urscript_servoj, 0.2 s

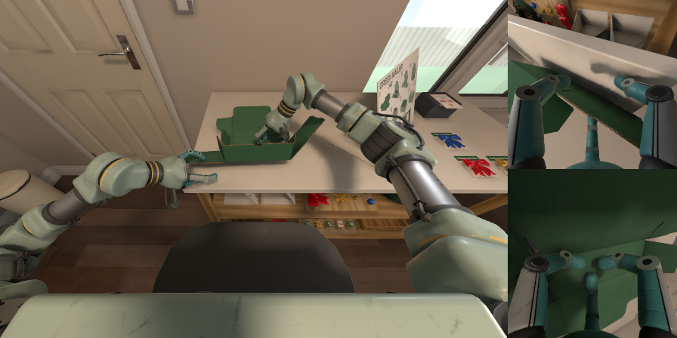R joints 77 20 -73 69 -118 96 133, 599 -41 26, -2 41 -91, 46 81 36, 21, tips 0 -19 133, 16 9 132, -16 9 133. L joints 29 56 -33 139 -146 76 163, 440 165 47, 53 -54 -65, -28 62 -74, 74, tips 0 45 146, 39 -22 147, -39 -23 147. Torso joints 282. Base. Head 0 52. Camera 101 1 490, 62 0 -79, 0 -100 0
servoj([1.3449, 0.3564, -1.2665, 1.2045, -2.0521, 1.6834, 2.3259]) # right
rq_move(216) # right
set_thumb([0.000, -0.019, 0.133]) # right
set_index([0.016, 0.009, 0.132]) # right
set_middle([-0.016, 0.009, 0.133]) # right
servoj([0.5035, 0.9844, -0.5767, 2.4299, -2.5497, 1.3335, 2.8512]) # left
rq_move(123) # left
set_thumb([0.000, 0.045, 0.146]) # left
set_index([0.039, -0.022, 0.147]) # left
set_middle([-0.039, -0.023, 0.147]) # left
set_torso([0.282])
set_base([0.000, 0.000, 0.0000])
set_head([-0.0011, 0.9005])

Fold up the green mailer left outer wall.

servoj([1.3851, 0.3095, -1.2899, 1.1198, -2.0001, 1.7834, 2.2886]) # right
set_thumb([0.000, -0.020, 0.133]) # right
set_index([0.017, 0.010, 0.133]) # right
servoj([0.5333, 0.9490, -0.5678, 2.3625, -2.5224, 1.3486, 2.7927]) # left
set_middle([-0.039, -0.022, 0.147]) # left
set_torso([0.281])
set_base([0.000, 0.000, 0.0001])
set_head([-0.0001, 0.9002])
